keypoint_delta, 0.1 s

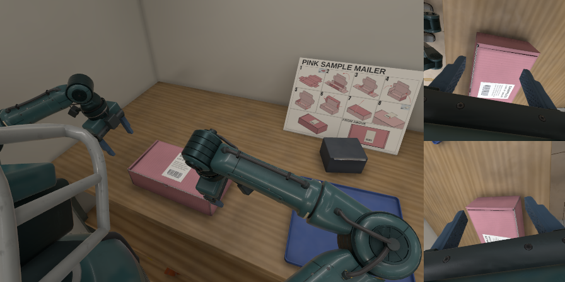R 4 499 420, 20 91 37, -42 42 -81, 90. L -325 506 624, 18 98 13, 44 -19 88, 85. Base. Camera 695, -4 64 76, 100 6 0

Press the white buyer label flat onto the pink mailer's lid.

R500500500 L476491508500498506494501496 B500500500
